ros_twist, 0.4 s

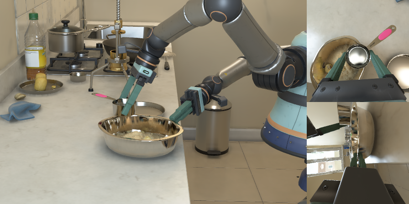R 270 393 967, -17 96 -23, -3 -24 -97, 4. L 383 494 1001, 24 39 -89, 86 -51 1, 70. Camera -665 1410 1474, 67 -67 -31, -70 -71 2

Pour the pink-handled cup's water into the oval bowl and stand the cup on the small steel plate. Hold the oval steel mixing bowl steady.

right_twist: {linear: {x: 0.000, y: 0.000, z: 0.000}, angular: {x: 0.00, y: 0.00, z: 0.00}}
right_gripper: {position: 0.000}
left_twist: {linear: {x: -0.122, y: -0.059, z: 0.002}, angular: {x: 0.02, y: 0.00, z: 0.59}}
left_gripper: {position: 0.060}
